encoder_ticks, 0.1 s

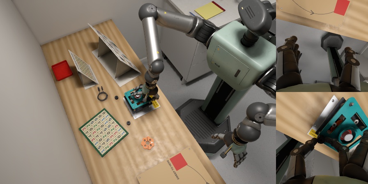R joints 122 36 -126 115 -67 14 -139, 491 -211 119, 3 -4 -100, 55 -83 5, 19, tips 0 -22 145, 23 103 128, 0 15 147, -23 103 129. L joints 151 47 -132 120 -78 36 -118, 440 282 276, 0 0 -100, 0 -100 0, 126, tips 0 76 145, 23 -74 147, 0 -74 147, -23 -74 147. Torso joints 698. Base. Camera 887 263 1222, -29 -43 -86, -80 60 -4
3437,2458,610,3356,1289,2207,462,19,0,-22,145,23,103,128,0,15,147,-23,103,129,3762,2585,545,3414,1165,2456,705,126,0,76,145,23,-74,147,0,-74,147,-23,-74,147,698,0,0,2048

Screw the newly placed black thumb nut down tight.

3409,2460,645,3338,1250,2215,761,4,0,-11,141,23,103,128,0,-2,139,-23,104,128,3762,2585,545,3413,1165,2456,705,126,0,76,145,23,-74,147,0,-74,147,-23,-74,147,698,0,0,2048
